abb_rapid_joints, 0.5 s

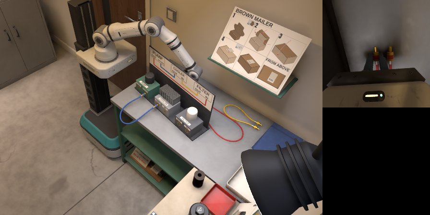R joints -20 60 78 6 52 24, 627 223 15, -17 2 -98, 14 99 0, 16. Torso joints 564. Base. Camera 1383 -903 1374, -44 50 -75, 73 68 2
MoveAbsJ [-19.8,59.8,77.7,5.8,51.6,23.8], vmax, fine, tool0;
g_MoveTo 16.4;
Set_torso [563.6];
Set_base [0.0,0.0,0.0];

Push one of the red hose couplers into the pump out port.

MoveAbsJ [-21.3,51.6,85.3,6.7,52.4,26.8], vmax, fine, tool0;
g_MoveTo 0.3;
Set_base [0.1,0.0,0.0];
